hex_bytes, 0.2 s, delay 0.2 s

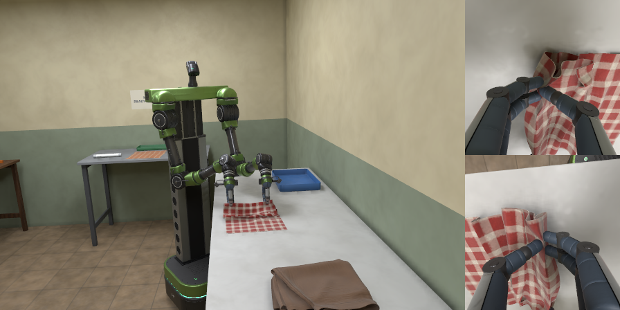R -37 654 1772, 2 100 -7, -6 7 100, 0, tips 0 -8 142, 12 9 145, -12 9 145. L 163 654 1781, 1 100 -7, 5 -7 -100, 0, tips 0 4 141, 12 -7 144, -12 -7 144. Base. Camera 709, -1 21 98, 100 4 0

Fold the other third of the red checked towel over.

7FD8027428477FC800FFF8008008008008008008008008007FC8037447B680C801FFF800800800800800800800800800800800800
